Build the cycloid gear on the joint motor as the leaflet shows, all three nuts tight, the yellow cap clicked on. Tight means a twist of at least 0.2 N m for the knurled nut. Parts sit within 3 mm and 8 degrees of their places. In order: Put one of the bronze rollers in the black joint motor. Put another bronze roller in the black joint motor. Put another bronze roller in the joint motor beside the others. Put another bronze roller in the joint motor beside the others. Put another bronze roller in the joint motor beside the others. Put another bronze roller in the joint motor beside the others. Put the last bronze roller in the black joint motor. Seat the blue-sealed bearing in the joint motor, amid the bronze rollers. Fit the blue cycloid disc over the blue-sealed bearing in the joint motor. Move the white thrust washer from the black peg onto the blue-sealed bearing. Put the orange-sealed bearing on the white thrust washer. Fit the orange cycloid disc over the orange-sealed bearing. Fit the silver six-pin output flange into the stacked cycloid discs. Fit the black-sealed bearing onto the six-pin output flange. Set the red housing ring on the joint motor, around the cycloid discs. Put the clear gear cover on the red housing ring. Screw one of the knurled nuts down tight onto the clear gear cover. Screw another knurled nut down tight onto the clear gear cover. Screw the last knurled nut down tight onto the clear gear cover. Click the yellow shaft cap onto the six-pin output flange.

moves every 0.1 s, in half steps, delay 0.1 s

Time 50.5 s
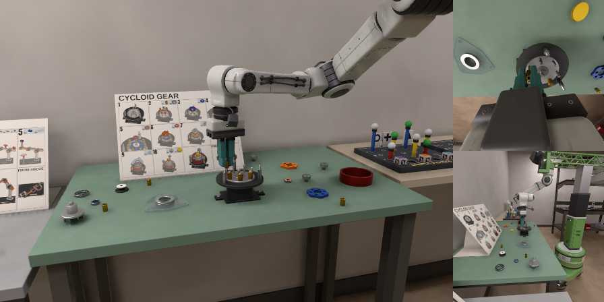C517 R501579473500600500591500540012e581522503

hold
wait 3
R500496500
R502496499
R502496499
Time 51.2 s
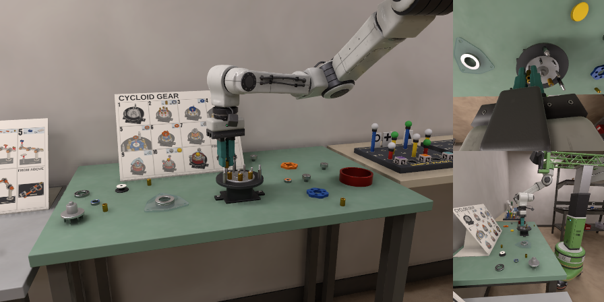C517 R500578472500600500591501541012e581522503

hold
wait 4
R500502500
R500506500
R500510500
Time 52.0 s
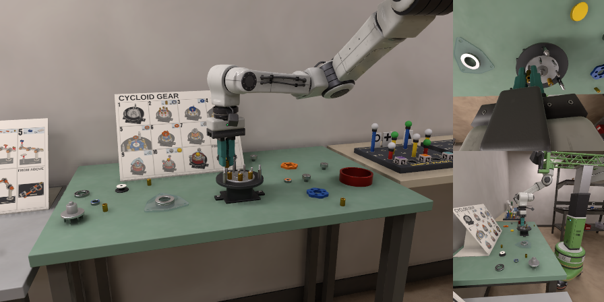C517 R501578472500600500591501540012e581522503

R500512500
R502512499
R502510499
R501510497
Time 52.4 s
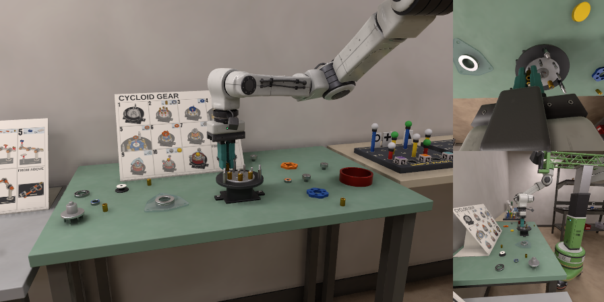C517 R501581473500600500591501540012e581523502

R501512497
R501512497
R501512497
R501510497
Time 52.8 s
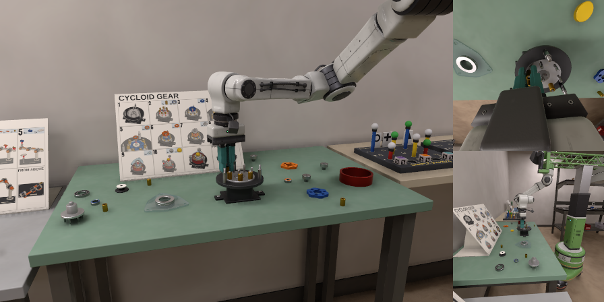C517 R501583473500600500591500540012e582524502

hold
hold
hold
R500500500
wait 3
R500498500500500500510
R500498500500500500505
hold
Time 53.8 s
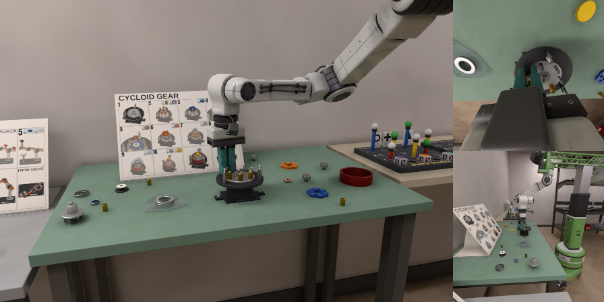C517 R501584473500600499591500541012e582525501

hold
hold
hold
hold
